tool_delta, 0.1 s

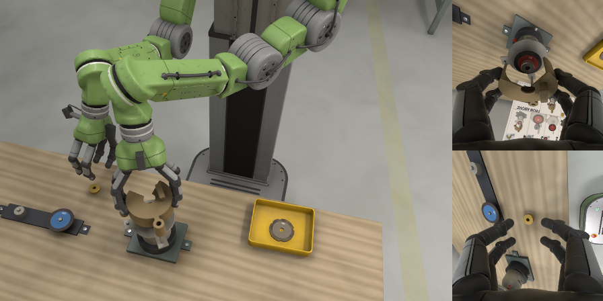R -300 781 562, -16 93 -33, 39 37 84, 44, tips 19 -30 146, 18 30 146, -18 31 146, -18 -30 146. L -134 684 412, 7 93 -36, 98 0 20, 80, tips 19 49 146, 18 -47 147, -18 -47 146, -18 49 147. Base. Camera 859, 3 78 62, 100 -3 0

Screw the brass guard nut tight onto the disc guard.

R500500500500500500499t500499499m500501500r500500500 L502500504499499500485t499468495i505550486m505550486r505447485 B500500500
